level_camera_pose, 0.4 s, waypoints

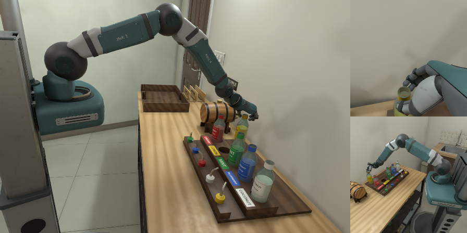R 377 364 921, 21 78 59, 94 1 -34, 32, tips 15 24 124, 24 71 125, 6 71 125. Base. Camera 540, 3 39 92, 100 -8 0
R594591480521578559594501466032t500500500i500500500m500500500 B500500500

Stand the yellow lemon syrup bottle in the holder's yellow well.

R594591480521578559594500466023t500505500i500494500m500495500
